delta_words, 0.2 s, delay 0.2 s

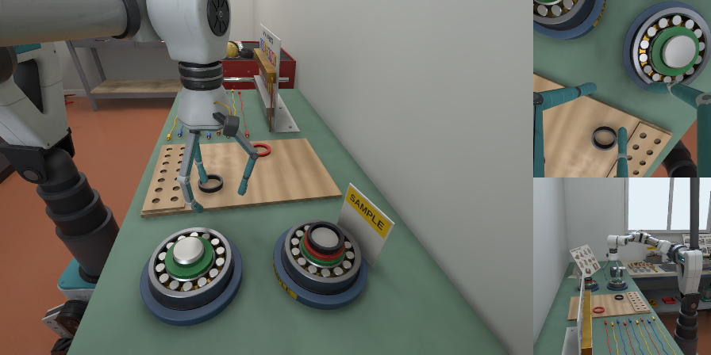R -90 312 364, 0 100 0, -99 0 -10, 86, tips 0 -49 199, 43 25 199, -42 25 200. Base. Camera 1270, 2 60 80, 100 -3 0

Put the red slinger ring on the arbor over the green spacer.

R right 28 away 115 tipaway 0 open 1t500500500i500500500m500500500 B500500500
